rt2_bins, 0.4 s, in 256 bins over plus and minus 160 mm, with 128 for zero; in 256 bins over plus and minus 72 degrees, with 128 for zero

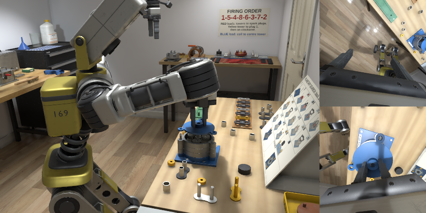R 400 -101 955, 0 0 -100, 100 -4 0, 31. L 339 340 1229, 0 0 -100, 0 -100 0, 110. Base. Camera 54 -972 1366, 21 91 -35, 97 -24 -3

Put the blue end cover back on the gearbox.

0 128 128 118 128 127 129 206 128 128 128 128 128 128 0 128 128 128
